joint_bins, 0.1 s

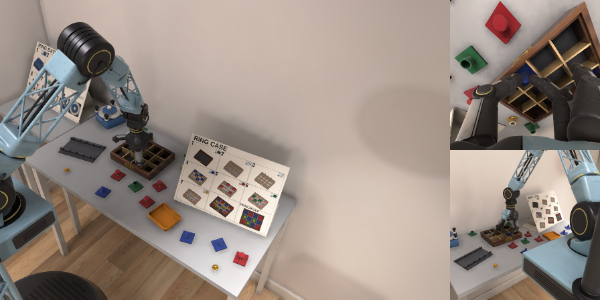R joints 24 39 25 117 -30 27 -25, 646 -29 853, 4 4 -100, 69 72 5, 11, tips 0 -17 176, 30 95 176, 0 17 178, -30 95 176. Torso joints 507. Camera -209 -905 1987, 67 35 -65, 54 -83 11

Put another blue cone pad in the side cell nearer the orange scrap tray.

128 128 128 128 128 128 128 21 128 127 128 128 128 128 128 129 128 128 128 128 128
